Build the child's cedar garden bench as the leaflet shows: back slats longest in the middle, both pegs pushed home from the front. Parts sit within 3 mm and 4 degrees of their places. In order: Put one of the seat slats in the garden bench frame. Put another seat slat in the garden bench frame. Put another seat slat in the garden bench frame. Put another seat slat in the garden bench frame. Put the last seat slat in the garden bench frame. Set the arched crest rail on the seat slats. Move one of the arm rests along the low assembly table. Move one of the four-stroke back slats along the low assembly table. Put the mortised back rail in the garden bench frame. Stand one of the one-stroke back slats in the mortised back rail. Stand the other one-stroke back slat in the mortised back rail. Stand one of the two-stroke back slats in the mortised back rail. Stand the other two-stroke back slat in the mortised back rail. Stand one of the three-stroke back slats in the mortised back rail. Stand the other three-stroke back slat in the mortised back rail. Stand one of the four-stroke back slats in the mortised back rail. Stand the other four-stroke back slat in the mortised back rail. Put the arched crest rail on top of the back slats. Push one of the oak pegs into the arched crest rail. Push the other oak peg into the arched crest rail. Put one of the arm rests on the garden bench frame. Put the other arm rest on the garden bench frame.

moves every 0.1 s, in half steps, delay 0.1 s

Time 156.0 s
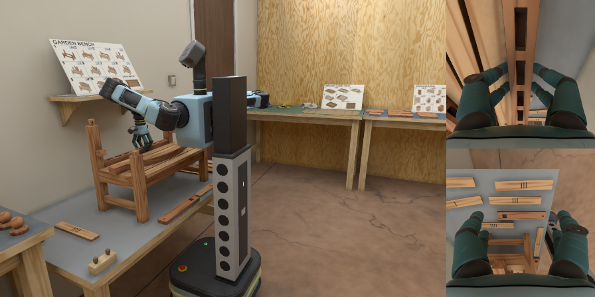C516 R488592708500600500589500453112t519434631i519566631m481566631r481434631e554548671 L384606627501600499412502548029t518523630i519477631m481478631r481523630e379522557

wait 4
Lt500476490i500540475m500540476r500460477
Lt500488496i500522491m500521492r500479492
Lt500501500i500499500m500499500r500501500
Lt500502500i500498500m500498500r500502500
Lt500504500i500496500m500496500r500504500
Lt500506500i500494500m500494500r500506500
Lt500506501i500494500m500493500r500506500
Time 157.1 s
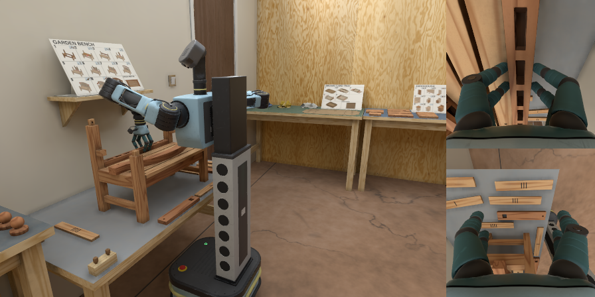C516 R488592708500600500589500453112t519434631i519566631m481566631r481434631e554548671 L384606627501600499412502548037t518526630i519474631m481474631r481526630e379522557

Lt500503501i500496500m500496500
Lt500501501
L501488496
L500468498
L501444488500502498500
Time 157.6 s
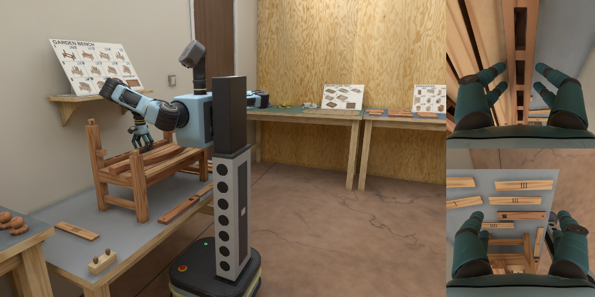C516 R488592708500600500589500453112t519434631i519566631m481566631r481434631e554548671 L384606627501600499412502548046t518531631i519469631m481469631r481531630e379522556

L504424472499506498500
L508418438497514495500
L510420402496524491500
L514432370494532488500
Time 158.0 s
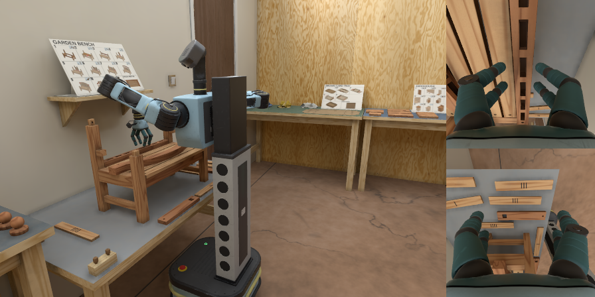C516 R488592708500600500589500453112t519434631i519566631m481566631r481434631e554548671 L384598625502600499413502549046t518531631i519469631m481469631r481531630e379518551

L515446347493538486500
L513458337493540486500
L512466332495540487500t500501500e514514343
L506470331498536489500e526528334
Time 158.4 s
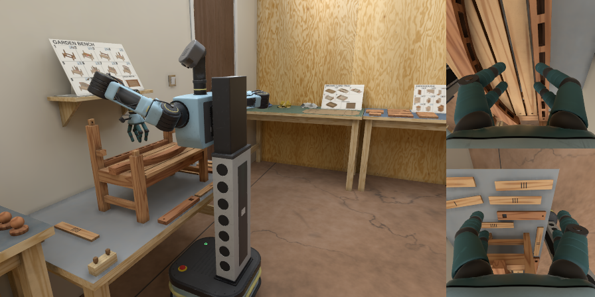C516 R488592708500600500589500453112t519434631i519566631m481566631r481434631e554548671 L386587603507600496424508564046t518531631i519469631m481469631r481531630e378516531

L501472330502532492500e541546325
L492472330509526496500e559572317
L484474330515520497500
L478476339518514500500
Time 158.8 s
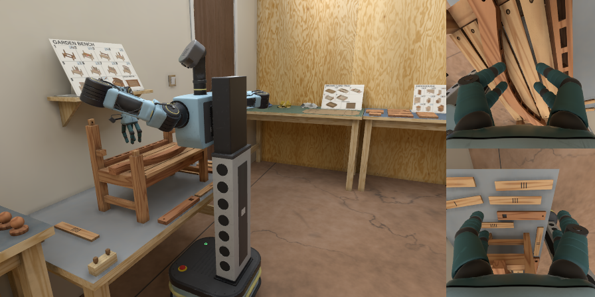C516 R488592708500600500589500453112t519434631i519566631m481566631r481434631e554548671 L386582577511599496437510577046t518531631i519469631m481469631r481531630e383522503

L475478351520510503500
L475480369519504505500
L475484387519502505500
L483488416516500504500
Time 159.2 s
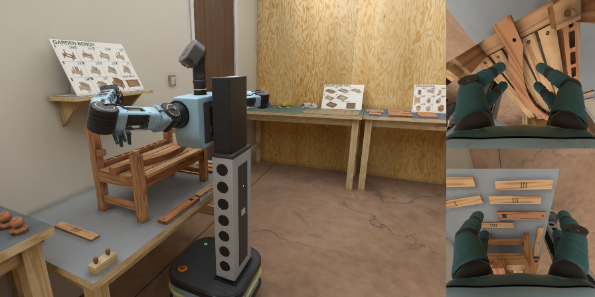C516 R488592707500600500589500453112t519434631i519566631m481566631r481434631e554548671 L382578554510599508442499581046t518531631i519469631m481469631r481531630e398542479

L489494448
hold
hold
hold
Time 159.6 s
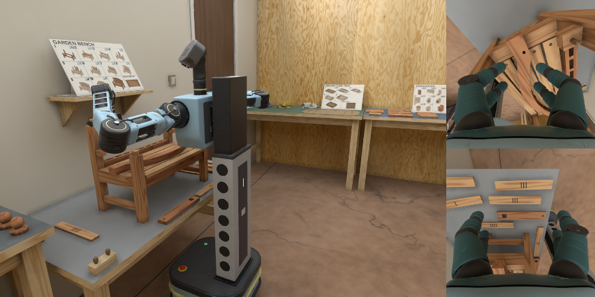C516 R488592707500600500589500453112t519434631i519566631m481566631r481434631e554548671 L380576544508598515442492581046t518531631i519469631m481469631r481531630e407553474

hold
B500501499
B498508495
B495520487
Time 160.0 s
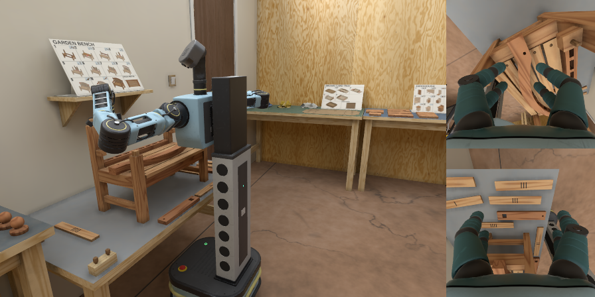C516 R488592707500600500588500453112t519434631i519566631m481566631r481434631e554548671 L379576544508599514442493581046t518531631i519469631m481469631r481531630e406553474

B492533478
B489545469
B487555463
B486562459
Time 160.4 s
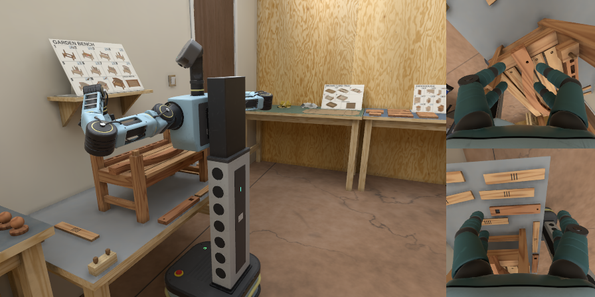C516 R493592692500600500585500447112t519434631i519566631m481566631r481434631e556548655 L374577537509599514447493585046t518531631i519469631m481469631r481531630e398554466

B486565457
B486564456
B487561458
B488555463
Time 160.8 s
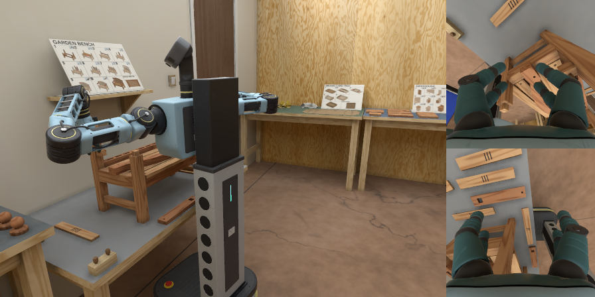C516 R499592664500600500578500437112t519434631i519566631m481566631r481434631e557548620 L361577524511599513458493591046t518531631i519469631m481469631r481531630e377553452

B489546470
B492534477
B495521485
hold
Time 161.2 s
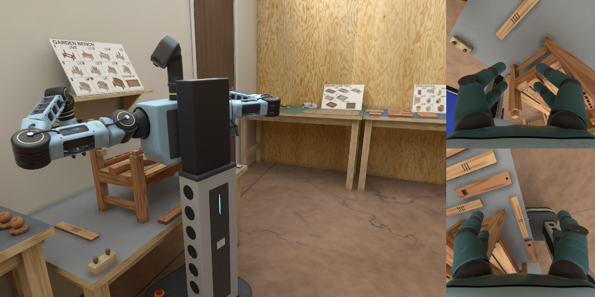C516 R501591644500600501573500431112t519434631i519566631m481566631r481434631e555548594 L352577516512599512466493594046t518531631i519469631m481469631r481531630e361553443

hold
hold
hold
hold
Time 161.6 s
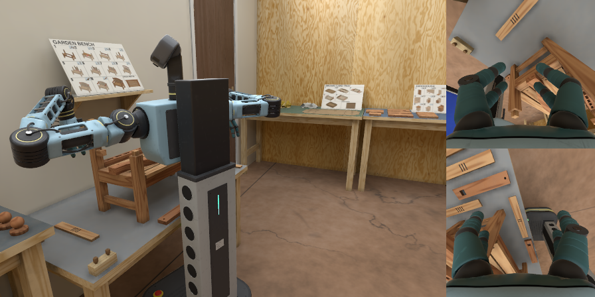C516 R502592644500600500572500431112t519434631i519566631m481566631r481434631e555548591 L352576517512599511466493594046t518531631i519469631m481469631r481531630e359553442

hold
hold
hold
L496518509500502500500t500504500i500495500m500495500r500504500
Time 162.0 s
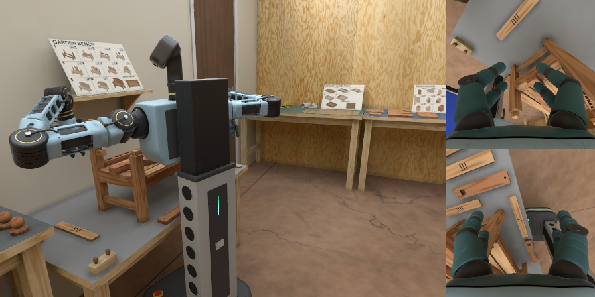C516 R501592644500600500572500431112t519434631i519566631m481566631r481434631e555548591 L352577517512599512466493594046t518531631i519469631m481469631r481531630e359553442

L488536518500506498500
L482554527501508496500
L479560530503510497500
L478564534502510499500
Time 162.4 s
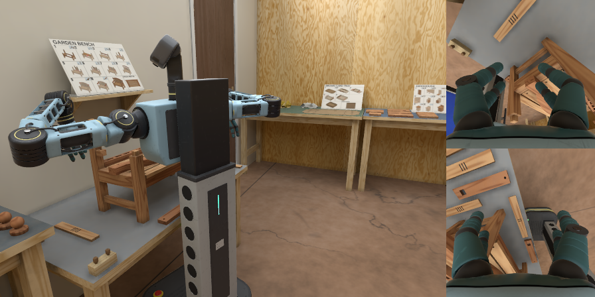C516 R501592644500600500572500431112t519434631i519566631m481566631r481434631e555548591 L350582519514598511469493595054t518535631i519465631m481465631r481535630e358552442

L475568535502510499500
L467590546503514497500
L456614556505518495500
L448634564505522495500
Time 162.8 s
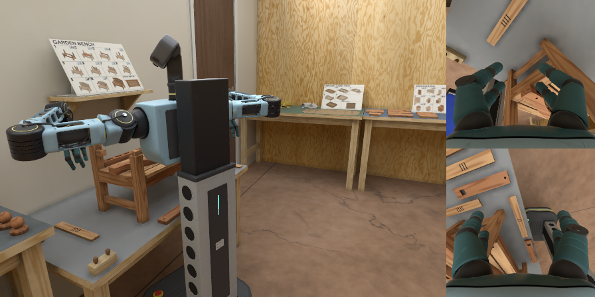C516 R502592644500600500572500431112t519434631i519566631m481566631r481434631e555548591 L346593526517598511475494597055t518535631i519464631m481464631r481535630e355549445

L441644566505524497500e443476579
L438648566505524497500e441490593
L434650563507526497500
L429650557506528499500
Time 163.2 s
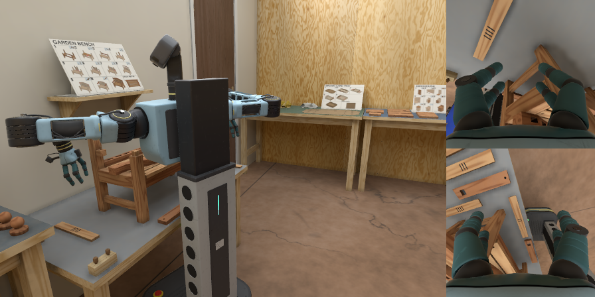C516 R501592644500600500572500431112t519434631i519566631m481566631r481434631e555548591 L337615536522597510487493599055t518535631i519464631m481464631r481535630e347544457

L422648552506530501500
L411644539505532503500
L400636522505536505500
L387612492504540511500
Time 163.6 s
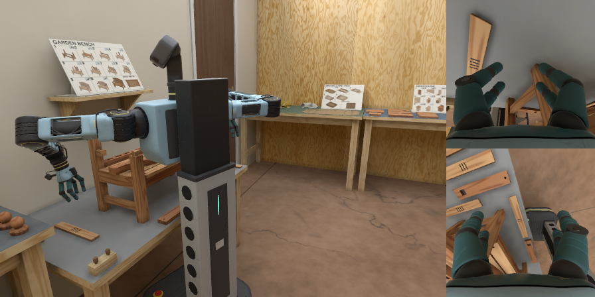C516 R501592644500600500572500431112t519434631i519566631m481566631r481434631e555548591 L325638544525597507503492600055t518535631i519464631m481464631r481535630e339548475

L378580459502542517500
L378536422501540523500
L385498395500536525500
L391472376498532526500e507482444
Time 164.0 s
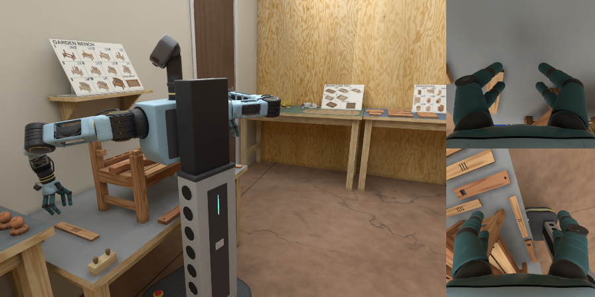C516 R501592644500600500572500431112t519434631i519566631m481566631r481434631e555548591 L307650538520598504525491597055t518535631i519464631m481464631r481535630e338556485

L397462369498530526500e508474438
L404468373497528524500
L414480384497524522500
L433502408498520518500
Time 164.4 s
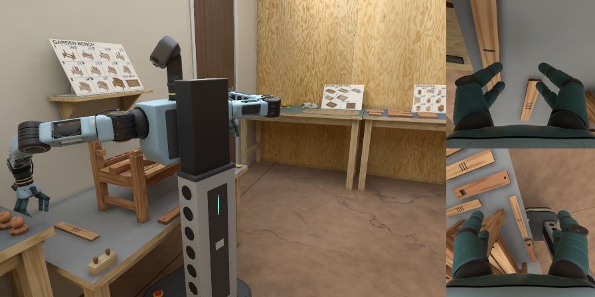C516 R501592644500600500572500431112t519434631i519566631m481566631r481434631e555548591 L291645519507600501541496591055t518535631i519464631m481464631r481535630e339553477

L452518433499514514500
L472522461
hold
hold
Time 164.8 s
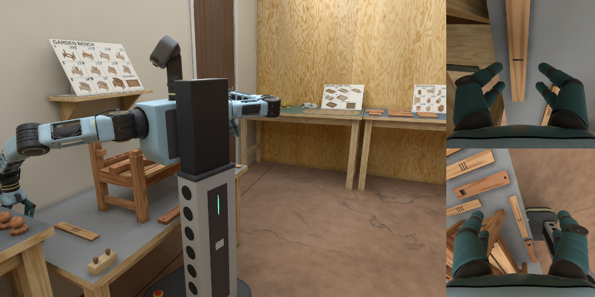C516 R501592644500600500572500431112t519434631i519566631m481566631r481434631e555548591 L283647508501600500548499588055t518535631i519464631m481464631r481535630e340554473

hold
hold
hold
L500524498
L500546498
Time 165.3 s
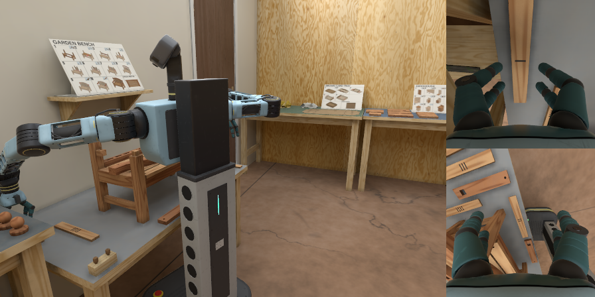C516 R501592644500600500572500431112t519434631i519566631m481566631r481434631e555548591 L283648508500600500548500588055t518535631i519464631m481464631r481535630e340555474

L500562498
L502562499
L502554499
L502544499
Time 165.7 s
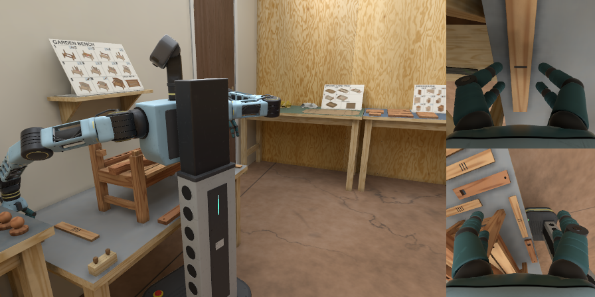C516 R501592644500600500572500431112t519434631i519566631m481566631r481434631e555548591 L283655508500600500548500588055t518535631i519464631m481464631r481535630e340559477

L500530500
hold
hold
hold
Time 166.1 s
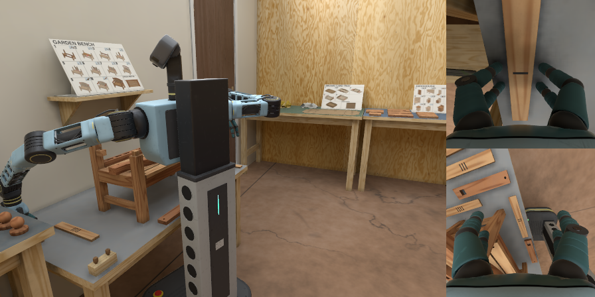C516 R501592644500600500572500431112t519434631i519566631m481566631r481434631e555548591 L283661508500600500548500588055t518535631i519464631m481464631r481535630e340563480

hold
Lt500494500i500506500m500506500r500494500
Lt500488500i500512500m500512500r500488500
Lt500488500i500512500
Lt500488500i500512500m500512500r500489500
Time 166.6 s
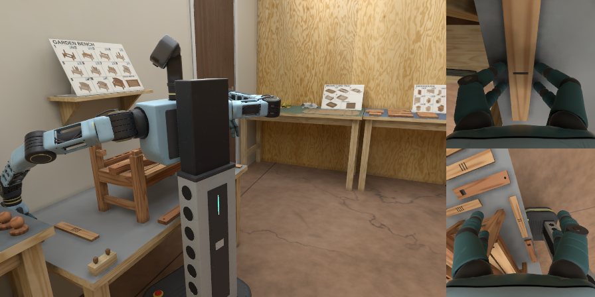C516 R501592644500600500572500431112t519434631i519566631m481566631r481434631e555548591 L283661508500600500548500588041t518528631i519471631m481470631r481528631e340563480

Lt500501500i500499500m500503500r500500501
L502502499t500493498i500512497m500512497r500490498
Lt500485495i500525491m500524492r500477492
Lt500478492i500533486m500532487r500468486
L500498498m500531487
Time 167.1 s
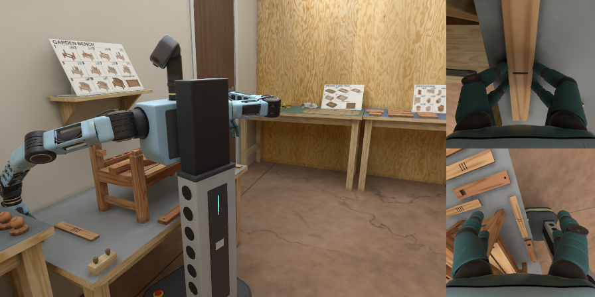C516 R501592644500600500572500431112t519434631i519566631m481566631r481434631e555548591 L283661508500600500548500588036t518525631i519474631m481474631r481526631e340563480

L500476498
L502450499
L509418506500500502500
L521394515
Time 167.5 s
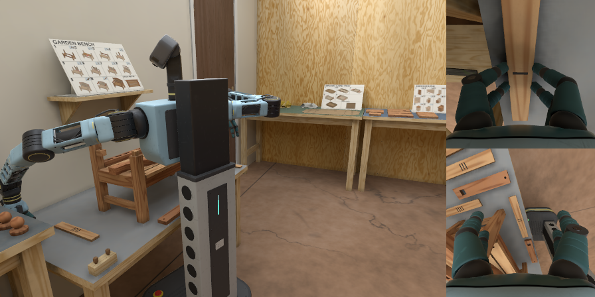C516 R501592644500600500572500431112t519434631i519566631m481566631r481434631e555548591 L283657508500600500548500588034t518524630i519474631m481475631r481524631e340561479

L538372531501498506500
L554356543502496509500
L565346554501494513500
L572342560501494513500
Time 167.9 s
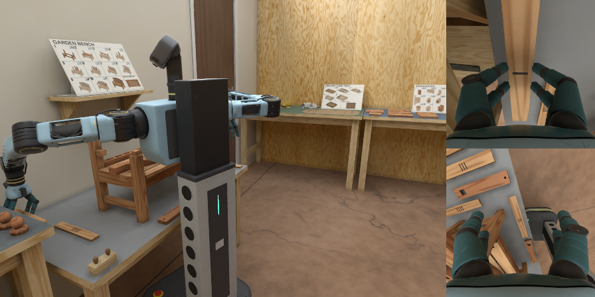C516 R501592644500600500572500431112t519434631i519566631m481566631r481434631e555548591 L288638512496600500547502588034t518524630i519474631m481475631r481524631e341552468

L577342565501494515500
L579344568503494515500e520470466
L581344566503492515500
L582344562504492517500
